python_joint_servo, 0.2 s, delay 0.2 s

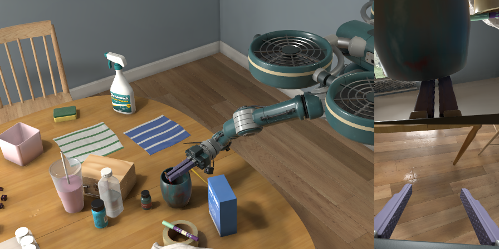R joints 6 35 -15 132 -122 78 -29, 308 -75 142, 34 63 -70, 92 -36 12, 80. L joints 65 53 -117 63 -153 98 -38, 276 597 135, -16 98 -11, -99 -16 0, 5. Torso joints 534. Camera -913 1193 1255, 72 -40 -57, -52 -85 -5
right.servo_j([0.097, 0.615, -0.268, 2.308, -2.126, 1.353, -0.510])
right.gripper.move(0.080)
left.servo_j([1.132, 0.923, -2.044, 1.107, -2.666, 1.715, -0.672])
left.gripper.move(0.005)
torso.move(0.534)

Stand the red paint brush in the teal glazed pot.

right.servo_j([0.096, 0.616, -0.267, 2.308, -2.124, 1.352, -0.511])
left.servo_j([1.130, 0.921, -2.042, 1.108, -2.662, 1.712, -0.676])
left.gripper.move(0.016)
